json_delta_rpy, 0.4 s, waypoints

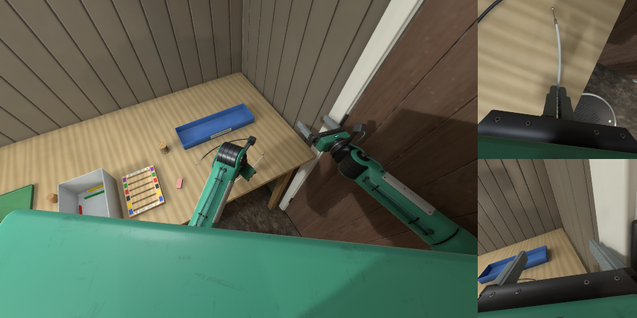R 634 -222 1053, 88 46 -7, 45 -88 -13, 110. L 488 13 889, 26 -22 -94, -66 -75 -1, 4. Camera 123 5 1559, 54 5 -84, 10 -100 0

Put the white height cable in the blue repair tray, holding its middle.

{"right": {"position": {"x": 0.4, "y": 0.2, "z": -0.3}, "rotation": {"roll": -0.1, "pitch": 0.0, "yaw": 0.0}}, "left": {"position": {"x": 65.4, "y": 42.3, "z": 83.5}, "rotation": {"roll": 2.0, "pitch": -1.5, "yaw": -4.1}, "grip": 0.00}}
